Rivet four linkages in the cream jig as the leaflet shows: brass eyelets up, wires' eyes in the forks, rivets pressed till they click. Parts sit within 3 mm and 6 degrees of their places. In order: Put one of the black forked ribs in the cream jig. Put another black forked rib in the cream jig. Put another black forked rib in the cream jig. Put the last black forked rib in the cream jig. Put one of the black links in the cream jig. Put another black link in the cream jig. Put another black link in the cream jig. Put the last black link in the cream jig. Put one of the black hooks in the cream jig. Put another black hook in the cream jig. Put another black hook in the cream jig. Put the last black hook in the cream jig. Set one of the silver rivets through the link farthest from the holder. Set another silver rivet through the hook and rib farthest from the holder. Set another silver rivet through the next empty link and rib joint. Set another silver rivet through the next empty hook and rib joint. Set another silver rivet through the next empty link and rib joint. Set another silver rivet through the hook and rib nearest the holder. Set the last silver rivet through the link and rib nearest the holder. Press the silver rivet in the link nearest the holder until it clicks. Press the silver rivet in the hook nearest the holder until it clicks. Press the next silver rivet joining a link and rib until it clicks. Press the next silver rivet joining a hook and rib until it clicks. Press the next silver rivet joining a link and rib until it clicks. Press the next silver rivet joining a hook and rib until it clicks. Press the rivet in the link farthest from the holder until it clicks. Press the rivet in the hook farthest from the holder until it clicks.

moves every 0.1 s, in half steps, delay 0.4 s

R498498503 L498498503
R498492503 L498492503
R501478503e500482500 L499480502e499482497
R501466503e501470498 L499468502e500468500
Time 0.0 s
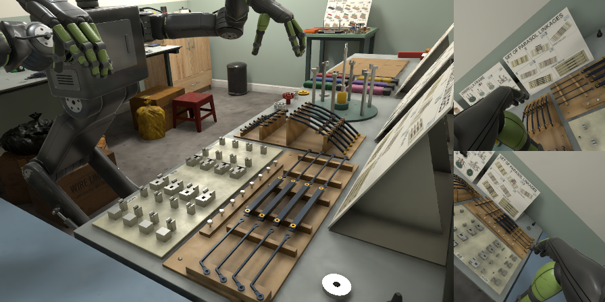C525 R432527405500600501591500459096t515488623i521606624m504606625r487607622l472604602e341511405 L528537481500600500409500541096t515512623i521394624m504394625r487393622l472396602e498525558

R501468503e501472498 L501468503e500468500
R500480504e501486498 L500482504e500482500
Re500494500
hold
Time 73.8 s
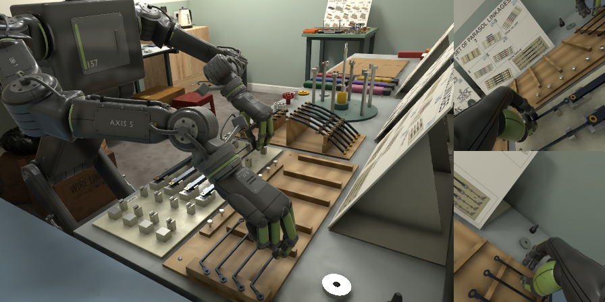C525 R511593358507600496583492445016t515531625i524563626m506562626r490540566l478539560e414540395 L514593458508600495416510554000t515462624i523448626m506447625r490458557l478459551e497559550

L499510502
L499512502
L499514502
L494510494
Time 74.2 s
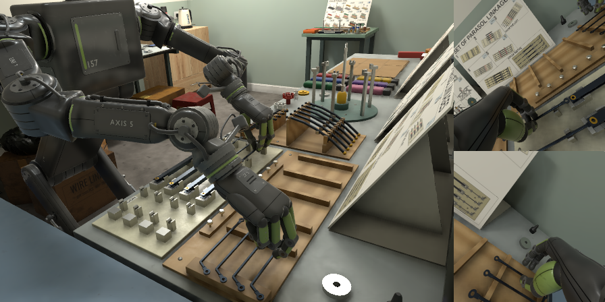C525 R511593358507600496583492445016t515531625i524563626m506562626r490540566l478539560e414540395 L514594458508600496415509551000t515462624i523448626m506447625r490458556l478458551e497559549

L490502489
L488500486
L489500487
hold
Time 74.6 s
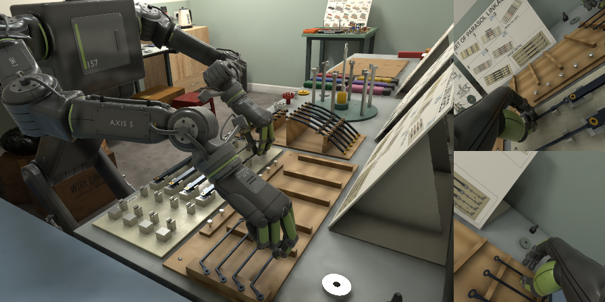C525 R511593358507600496583492445016t515531625i524563626m506562626r490540566l478539560e414540395 L514597458508600496414509550000t515462624i523448625m506447625r490458556l478458551e496560549

hold
hold
L497502501t501493498i500503499m500502499
Lt499500500i500501500m500501500
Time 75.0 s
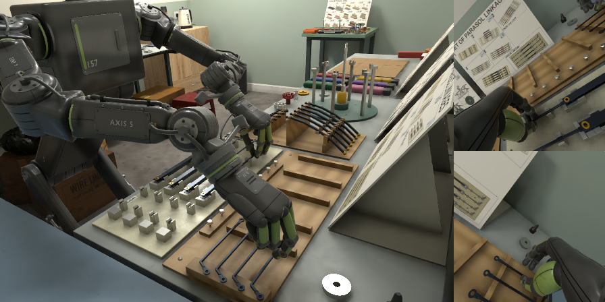C525 R511593358507600496583492445016t515531625i524563626m506562626r490540566l478539560e414540395 L512597455508600496414509550000t514462624i523448625m506447625r490458556l478458551e496561546

Lt500502500i500498500m500498500
Lt500504500i500496500m500496500
Lt501506500i501491500m500492500r500501502l500501501
Lt501506500i500492500r500503503l501503503
Lt501502500m500496500r500502506l500501504
Lr500501504l500501503
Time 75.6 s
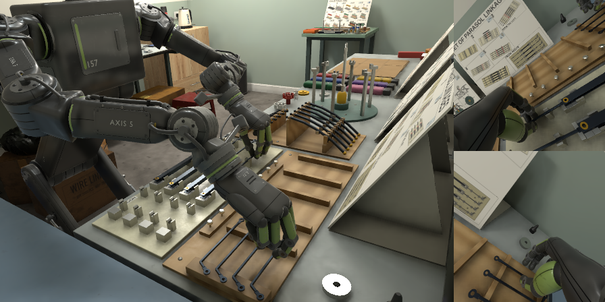C525 R511593358507600496583492445016t515531625i524563626m506562626r490540566l478539560e414540395 L512597455508600496414509550002t514463625i524447626m506446625r490458556l478458551e496561546

R497504501 L499490502r500500503l500499504
R497518501 L499478502t500499500r500500502l501501504
R497526501 L499468502r500500502l501501504
R497522501 L499462502r500500502
